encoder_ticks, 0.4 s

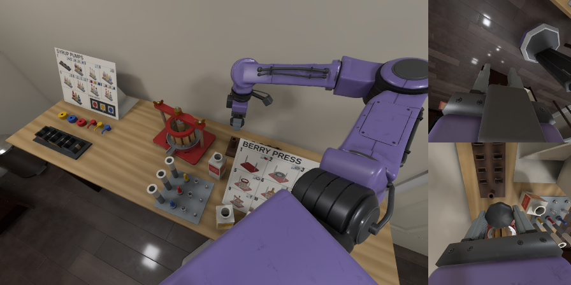R joints 149 73 24 115 -52 -92 13, 437 -374 227, 0 0 -100, -72 70 0, 56. L joints 123 85 72 113 -35 -128 35, 419 398 325, 0 0 -100, -64 -77 0, 42. Torso joints 799. Base. Head -34 54. Camera 109 -42 725, 48 -33 -81, -56 -83 0
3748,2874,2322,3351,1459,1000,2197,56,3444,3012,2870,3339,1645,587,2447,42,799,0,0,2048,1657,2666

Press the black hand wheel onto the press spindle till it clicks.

3543,2549,2489,3104,1634,1085,2174,46,3445,3012,2871,3339,1646,587,2448,42,799,0,0,2048,1658,2666
